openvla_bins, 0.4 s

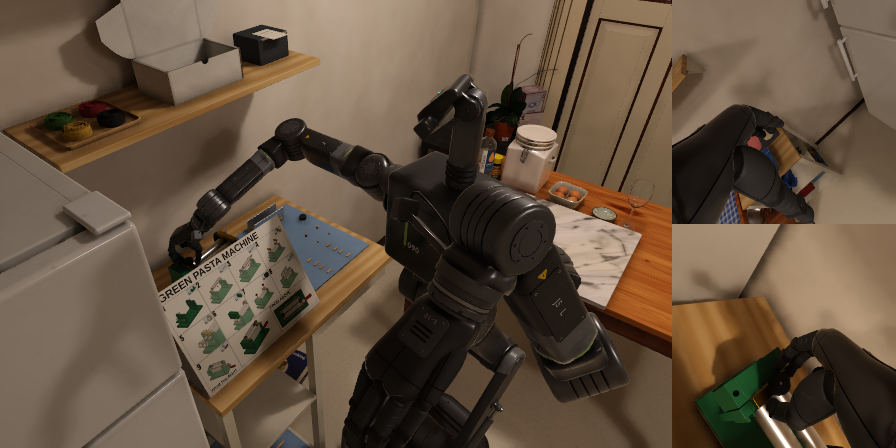R -436 106 1437, 0 79 62, -99 -7 9, 36, tips 15 21 124, 25 73 125, 6 72 125, -10 40 61, -22 39 55. L 63 192 519, 2 79 61, 77 -40 49, 96, tips 15 12 123, 21 -106 124, 4 -106 125, -13 -107 122, -28 -104 102. Base. Camera 1090, -2 -79 -61

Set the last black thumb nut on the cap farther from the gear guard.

129 106 115 123 121 130 96 128 128 128 127 127 128 128 128 128 128 128 129 128 128 130 128 128 128 128 128 128 255 128 128 128 128 128 128 128 128 128 128 128 128 128 128 128 128 128 128
